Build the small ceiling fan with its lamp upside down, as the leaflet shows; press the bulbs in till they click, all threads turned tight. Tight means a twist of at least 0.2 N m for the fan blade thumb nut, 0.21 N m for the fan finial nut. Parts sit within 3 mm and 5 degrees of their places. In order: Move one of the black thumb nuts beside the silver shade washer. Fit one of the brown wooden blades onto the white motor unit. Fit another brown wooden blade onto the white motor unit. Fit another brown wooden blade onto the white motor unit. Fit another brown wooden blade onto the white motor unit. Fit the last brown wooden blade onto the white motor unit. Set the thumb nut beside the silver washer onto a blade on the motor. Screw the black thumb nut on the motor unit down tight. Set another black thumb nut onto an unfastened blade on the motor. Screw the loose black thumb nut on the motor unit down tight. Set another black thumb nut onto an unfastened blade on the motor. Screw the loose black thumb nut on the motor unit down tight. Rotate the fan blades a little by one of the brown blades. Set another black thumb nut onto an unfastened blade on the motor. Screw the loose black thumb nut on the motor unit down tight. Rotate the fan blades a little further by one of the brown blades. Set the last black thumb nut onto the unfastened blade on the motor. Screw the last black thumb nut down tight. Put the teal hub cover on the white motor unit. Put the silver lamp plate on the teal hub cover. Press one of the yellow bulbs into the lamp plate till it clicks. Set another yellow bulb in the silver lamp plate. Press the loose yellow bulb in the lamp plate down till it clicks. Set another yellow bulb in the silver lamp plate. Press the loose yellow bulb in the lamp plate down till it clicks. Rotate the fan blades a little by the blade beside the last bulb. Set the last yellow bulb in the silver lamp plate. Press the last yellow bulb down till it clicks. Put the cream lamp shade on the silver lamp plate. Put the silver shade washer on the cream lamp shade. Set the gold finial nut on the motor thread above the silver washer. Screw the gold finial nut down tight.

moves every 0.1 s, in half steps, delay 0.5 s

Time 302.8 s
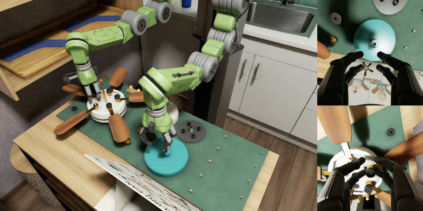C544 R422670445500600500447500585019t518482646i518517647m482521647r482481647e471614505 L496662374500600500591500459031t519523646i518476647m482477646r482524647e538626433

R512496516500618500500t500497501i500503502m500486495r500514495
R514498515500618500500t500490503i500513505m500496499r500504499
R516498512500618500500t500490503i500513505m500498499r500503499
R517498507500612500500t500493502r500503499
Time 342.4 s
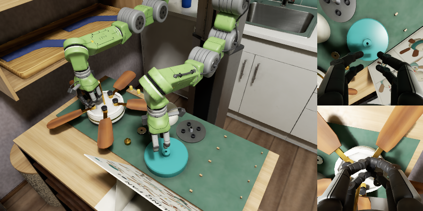C544 R425668432500600500409500542000t519497645i518504645m482504645r482498645e469607496 L496662374500600500521500402030t519523646i518477647m482476647r482523646e539621434

Ri500480489m500480489r500520489
R501502503
R501506503
R501508503500526500500t500514492r500520488
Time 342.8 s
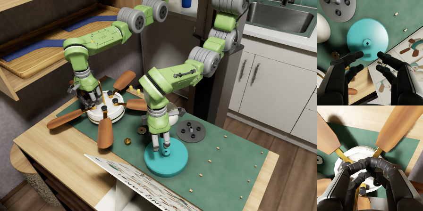C544 R425668432500600500409500542000t519497645i518504645m482504645r482498645e469607495 L496662374500600500521500402030t519523646i518477647m482476647r482523646e539621434

R502506501500570500500
R500502500500600500500m500479488
R500502500500612500500
R500502500500614500500
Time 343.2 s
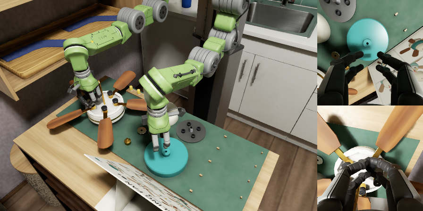C544 R425668432499600500409499542000t518497645i518504645m482504645r482498645e469607495 L496662374500600500521500402030t519523646i518477647m482476647r482523646e539621434

R499500502500614500500
R499500502500590500500t500511494i500483491m500481490r500516491
R501500503500544500500t500499498i500497497m500495496r500501497
R501500503500512500500t500484501i500514501m500511500r500483502
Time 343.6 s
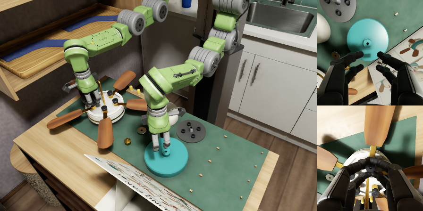C544 R425669432500600501443499582000t519497645i518504644m482505646r482499644e469609495 L496662374500600500521500402030t519523646i518477647m482476647r482523646e539621434

Rt500480501i500520502m500517500r500478502
Rt500482502i500523504m500516502r500480503
Rt500492501i500513502
Ri500504500
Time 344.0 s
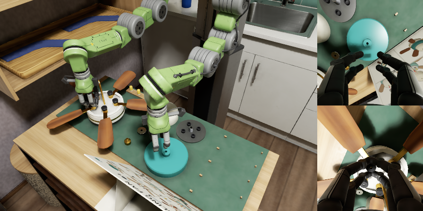C544 R424669432500600501510499600000t519497645i518504644m482507646r482499644e469612495 L496662374500600500521500402030t519523646i518477647m482476647r482523646e539621434

hold
R500498500500476500500i500499500
R494500494500434500500
R490500490498402499500
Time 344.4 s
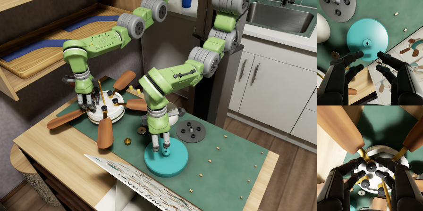C544 R424670431500600501511499599030t519477646i518523647m482522646r482479646e469612495 L496662374500600500521500402030t519523646i518477647m482476647r482523646e539621434

R492498491498392499500
R495498493497392501500
R498498492497392501500
R505498496500390500500e498492492 Le497498498
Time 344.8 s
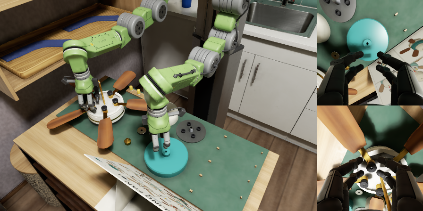C544 R424669431500600501498499600033t519476647i518524646m482524647r482476646e468612494 L496662374500600500521500402030t519523646i518477647m482476647r482523646e539621434

R513498498500390500500
R512498500498416499500
R508498502498458499500 L501496503
hold
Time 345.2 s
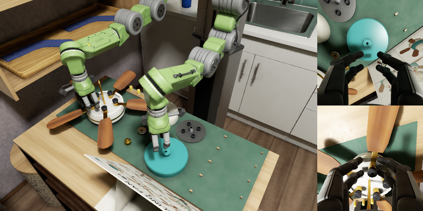C544 R422670428500600500427500569032t519476647i518524647m482525647r482476646e467607492 L496662374500600500521500402030t519523646i518477647m482476647r482523646e539621434

hold
hold
R498498503500504500500t500506500i500495500m500494500r500505500
R498498503500506500500
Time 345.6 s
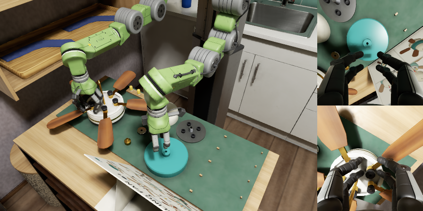C544 R424670427500600500400500508032t519476647i518524647m482524647r482476646e467605491 L496662374500600500522500402030t519523646i518477647m482476647r482523646e539621434

R501498503500502500500t500506500i500495500m500494500r500505500
R502498504500502500500t500504500i500495500m500495500r500505500
R497498505500540500500t500508497i500489496m500488496r500511496
R489498507500586500500t500516492i500477489m500475488r500524489
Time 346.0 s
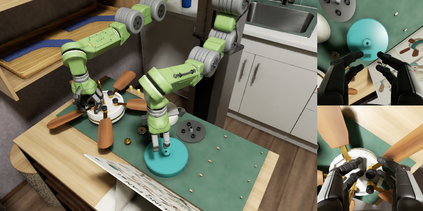C544 R424670427501600500400501506032t519476647i518524647m482524647r482476647e468605492 L496662374500600500521500402030t519523646i518477647m482476647r482523646e539621434

R487498511500608500500t500499500i500500501m500497499r500502500
R488496514500610500500i500507504m500497500r500502501
R491496516500612500500
R494498519502612501500m500495499
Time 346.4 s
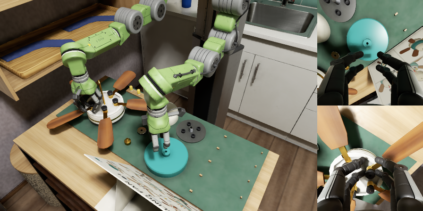C544 R424670427501600500401501512018t519484647i518518647m482519648r482481647e467605491 L496662374500600500521500402030t519523646i518477647m482476647r482523646e539621434

R498500520502612501500m500494498r500503499
R502500520500612500500m500493498r500504499
R505500519500612500500m500492497
R508498518500604500500t500497500i500504500m500495497r500500499
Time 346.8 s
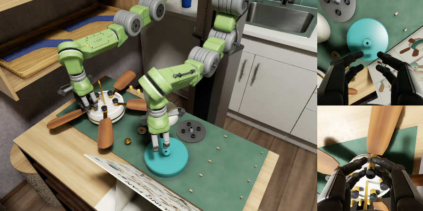C544 R421670429501600500438501578011t519486646i518513646m482519648r482482647e466608492 L496662374500600500521500402030t519523646i518477647m482476647r482523646e539621434

R507498511500570500500t500492500i500509500m500500497r500494499
R505498503500524500500i500508500m500501498r500494499
R500498496500464500500m500502498r500494499
R497498489500414500500m500501499r500497500
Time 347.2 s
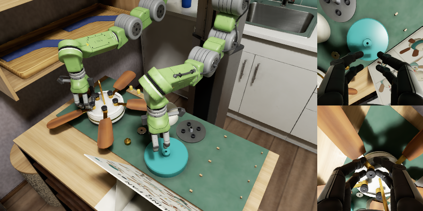C544 R420670432500600500506500600015t519484646i518515647m482520648r482483647e466613494 L496662374500600500521500402030t519523646i518477647m482476647r482523646e539621434

R496498486500392500500m500501500
R501498487500388500500m500502501
R505498487500390500500
R507496488497390501500m500501501
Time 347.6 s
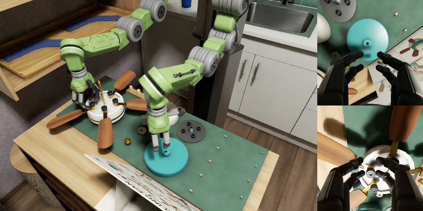C544 R421670434500600500554500584028t519478646i518522647m482521646r482479646e467617496 L496662374500600500521500402030t519523646i518477647m482476647r482523646e539621434

R510498490497388501500
R513498494500388500500t500502501i500497500m500499501r500502501
R516498496500390500500t500504500i500495500m500496500r500504500
R517498498498396499500t500505500i500495500m500495500r500505500
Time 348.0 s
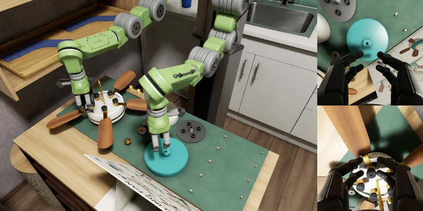C544 R420670430501600501475499597032t519476646i518524647m482523646r482476646e466611493 L496662374500600500522500402030t519523646i518477647m482476647r482523646e539621434

R511500501498430499500t500506500i500495500m500495500r500505500
R503498502500476500500i500496500m500495500r500505500
R495498504500536500500t500503499i500495498m500495498r500505498
R489498507500586500500t500510495i500483493m500482493r500517493
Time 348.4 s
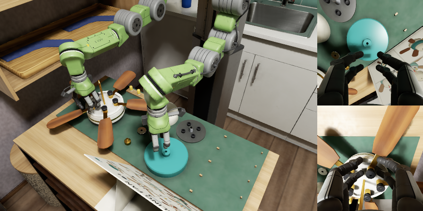C544 R422670428500600501412500547030t519477647i518523647m482524647r482476647e466607491 L496662374500600500521500402030t519523646i518477647m482476647r482523646e539621434

R486498513500608500500t499500500i500499500m500496500r500503500
R488498514500612500500i500504502
R490498517500612500500t500495503
R494498519500612500500m500495499r500503500
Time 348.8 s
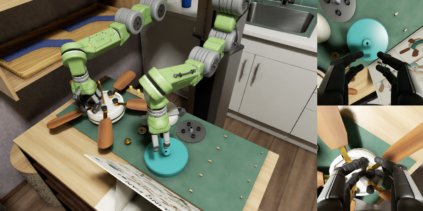C544 R424670427500600500401500512017t519484647i518517647m482520647r482481647e467605491 L496662374500600500521500402030t519523646i518477647m482476647r482523646e539621434

R498498520500612500500m500494498
R501498519500610500500m500493498r500504499
R505500519500612500500m500492498
R508498518500604500500t500498500i500503500m500494498r500502499
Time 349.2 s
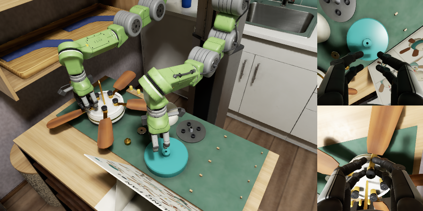C544 R421670429501600500438500579013t518485646i518514646m482520648r482482647e466608492 L496662374500600500521500402030t519523646i518477647m482476647r482523646e539621434

R507498511502570501500t500492500i500508500m500500498r500495499
R505498503502524501500m500501497r500494498
R501498494500464500500m500502498r500494499
R497498489500414500500m500502499
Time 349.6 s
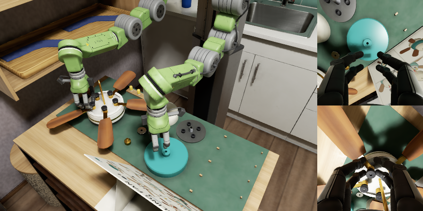C544 R420670433500600500516500599016t519484647i518516646m482520648r482483647e466613494 L496662374500600500521500402030t519523646i518477647m482476647r482523646e539621434

R496498486500392500500r500498501
R501498487500388500500m500502500
R504498489498388499500m500501501
R507496488498388499500r500501500
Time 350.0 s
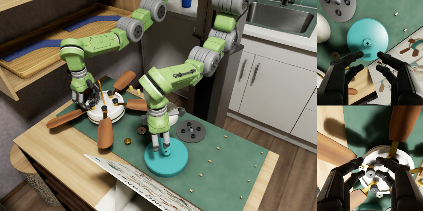C544 R421670434500600500554500584028t519478647i518522646m482521646r482479646e467617496 L496662374500600500521500402030t519523646i518477647m482476647r482523646e539621434

R510498490500390500500
R514498492499390502500t500504500i500497500m500498500r500503500
R516498496498388499500t500506500i500495500m500495500r500505500
R517498498498394499500t500506500r500505500
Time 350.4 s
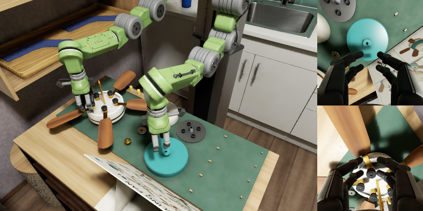C544 R420670431500600501485499599032t519476647i518524646m482523646r482475647e466612493 L496662374500600500522500402030t519523646i518477647m482476647r482523646e539621434

R511498501500430500500t500505500i500495500m500496500r500505500
R503498502500478500500t500501500i500499500m500498500r500502500
R495498504500538500500t500508497i500490496m500489496r500511496
R489498507500586500500t500516493i500478490m500477490r500523490
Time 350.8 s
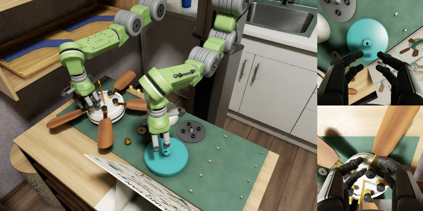C544 R422670428500600500412500547029t519478647i518523646m482523646r482477647e466608491 L496662374500600500521500402030t519523646i518477647m482476647r482523646e539621434

R486498513500608500500t500520490i500472486m500469485r500530485
R487498515500612500500t500512494i500482491m500472487r500527487
R490496517500612500500t500490504i500511506m500498501r500500501
R495496518500612500500t500489504i500512506m500497501
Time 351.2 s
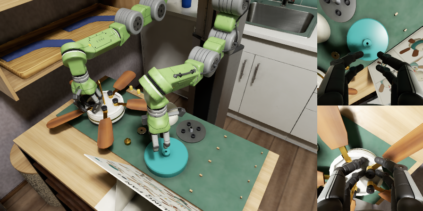C544 R424670427500600500400500508019t519483647i518518646m482520647r482481647e467606491 L496662374500600500521500402030t519523646i518477647m482476647r482523646e539621434

R498498520500610500500
R501500519500610500500t500496501m500495500r500502500
R505500519502612501500m500494499
R508500518502606501500t500497500i500504500m500497499r500499500
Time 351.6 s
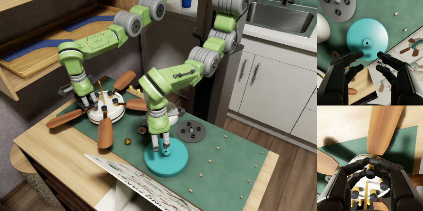C544 R421670429501600500438500579000t519494643i518505641m482518646r482484646e466609492 L496662374500600500521500402030t519523646i518477647m482476647r482523646e539621434

R506500513500570500500t500493500i500508500m500501498r500493499
R503500506500532500500m500502498r500492499
Rm500503498
R502498501500502500500r500498500
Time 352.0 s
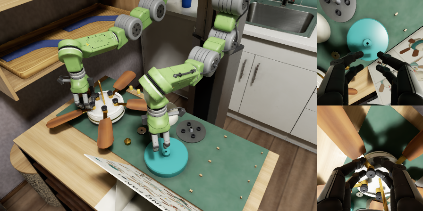C544 R420670432500600500516500599016t519483646i518516647m482520648r482482647e466614494 L496662374500600500521500402030t519523646i518477647m482476647r482523646e539621434

Rm500502499
Rm500501500
R501498503500492500500r500501500
R499498497500454500500m500500501
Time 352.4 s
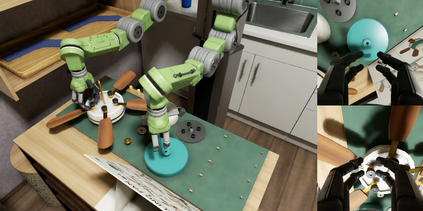C544 R421670434500600500556500583028t519478646i518522647m482521647r482478646e467617496 L496662374500600500521500402030t519523646i518477647m482476647r482523646e539621434

R496498491500412500500
R498498487500392500500
R501498487498390499500
R505498487498390499500e495470488
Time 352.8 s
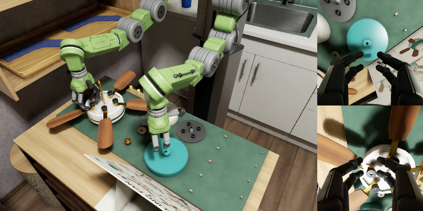C544 R421670434500600500556500583031t519476646i518524647m482524646r482475646e467617496 L496662374500600500522500402030t519523646i518477647m482476647r482523646e539621434

R509498489499388502500e498472487
R510498490499388502500
R513498494498388499500t500502500i500497500m500497500r500502500
R515498495498388499500t500505500i500495500m500495500r500505500
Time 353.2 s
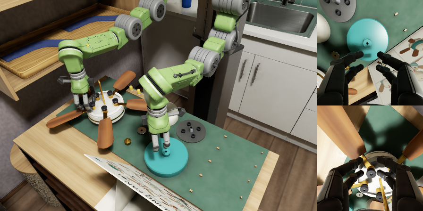C544 R420670431500600501496499600031t519476646i518524647m482524647r482476646e466613494 L496662374500600500521500402030t519523646i518477647m482476647r482523646e539621434

R515498497500396500500i500495500m500495500
R511498501500430500500t500505500i500495500m500495500r500505500
R505496503498476499500t500501500i500499500m500499500r500502500
R496498507500538500500t500507497i500489496m500489496r500510496
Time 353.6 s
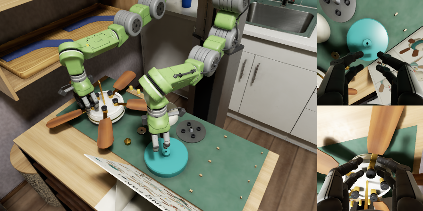C544 R422670428500600500423500564031t519476646i518524647m482524647r482476646e466608492 L496662374500600500521500402030t519523646i518477647m482476647r482523646e540620434

R488498509500586500500t500516493i500476489m500474488r500525489
R487498511500608500500t500525486i500464478m500461477r500537478
R488498514500612500500t500521488i500470480m500460475r500539476
R491496516500612500500t500513493i500481489m500464480r500534481
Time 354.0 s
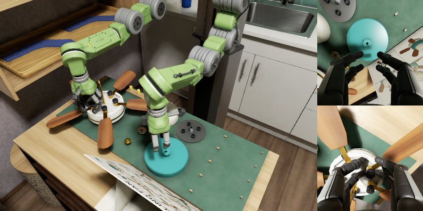C544 R424670427500600500400500508020t519482646i518518647m482519647r482481647e467605491 L496662374500600500521500402030t519523646i518477647m482476647r482523646e540620434

R495496518499612502500t500506497i500491495m500473487r500525488
R498496520500612500500t500499500i500499500m500481493r500516494
R501496519500610500500t500493502i500509503m500491497r500506498
R505496519500610500500t500490503i500514505m500497499r500501500
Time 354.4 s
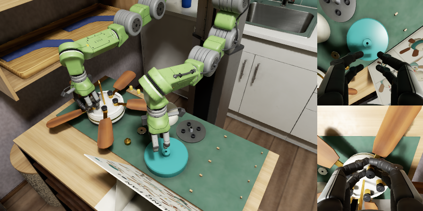C544 R422670428501600500423500564000t519493642i518503640m482517646r482484645e466607492 L496662374500600500521500402030t519523646i518477647m482476647r482523646e540620434

R509498517500606500500
R507498511501572498500t500494502i500509503m500498499r500500499
R504498505501524498500t500494502i500508502m500501500r500496500
R499498497500464500500t500493501i500508501m500504500r500494500
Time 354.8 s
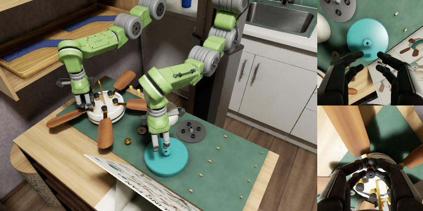C544 R420670432500600500496500600000t519491642i518504641m482518646r482483646e466612494 L496662374500600500521500402030t519523646i518477647m482476647r482523646e540620434

R497498489500414500500t500495501i500507501m500504500r500495501
R496498486500392500500
R501498487499388502500i500501500
R505498487499388502500t500501500
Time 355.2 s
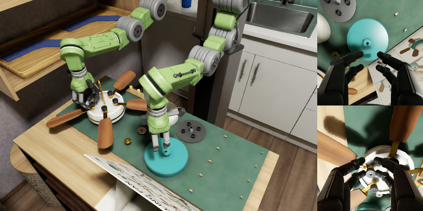C544 R421670434500600500553500585019t519482645i518516645m482520646r482482646e467617496 L496662374500600500521500402030t519523646i518477647m482476647r482523646e540620434

R509498489500388500500
R510498490498390499500
R512498491498390499500t500503500i500498500m500497500r500503500
R516498496500388500500t500505500i500496500m500495500r500505500
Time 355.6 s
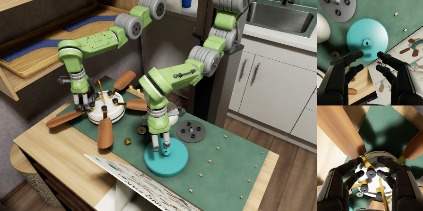C544 R420670431501600500496500600033t519475647i518525647m482524647r482477646e466612494 L496662374500600500522500402030t519523646i518477647m482476647r482523646e540620434

R517496498500394500500t500505500i500496500m500495500
R511498501498430499500t500505500i500496500m500495500r500505500
R503498502498476499500i500496500m500499500
R494500506500538500500t500501500i500499500m500499500r500501500
